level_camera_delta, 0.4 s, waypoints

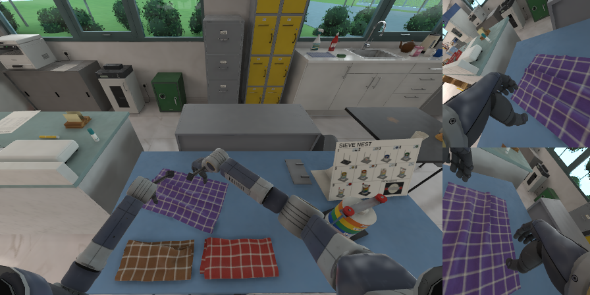R -97 639 455, 0 100 0, -64 0 77, 50, tips 15 14 124, 21 79 125, 4 80 126, -12 80 122, -28 82 109. L -307 651 366, 1 100 1, 66 0 -75, 62, tips 15 -8 125, 21 -85 126, 4 -85 125, -13 -85 122, -28 -86 109. Base. Head 0 44. Camera 1562, 0 70 72, 100 0 0

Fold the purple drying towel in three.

R487495529500483501501t500500500i500500500m500500500r500500500l500500500 L511485486500477500490t500494500i500505500m500504500r500504500l500503500 B500500500
